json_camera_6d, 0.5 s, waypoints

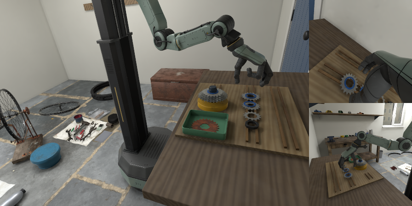R 413 -96 801, 11 86 49, 89 13 -43, 76, tips 20 8 149, 31 104 150, 8 104 150, -14 49 80. Base. Camera 1298, -12 -87 -48
{"arm": {"position": [0.413, -0.096, 0.801], "rotation": [0.434, -0.486, 0.759, 0.894, 0.126, -0.430], "gripper": 0.076, "thumb": [0.020, 0.008, 0.149], "index": [0.031, 0.104, 0.150], "middle": [0.008, 0.104, 0.150], "ring": [-0.014, 0.049, 0.080]}, "base": [0.000, 0.000, 0.000]}

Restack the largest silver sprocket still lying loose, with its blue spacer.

{"arm": {"position": [0.431, -0.062, 0.822], "rotation": [0.470, -0.481, 0.740, 0.874, 0.139, -0.465], "gripper": 0.076, "thumb": [0.020, 0.009, 0.149], "index": [0.031, 0.104, 0.150], "middle": [0.008, 0.104, 0.150], "ring": [-0.014, 0.049, 0.079]}, "base": [0.000, 0.000, 0.000]}
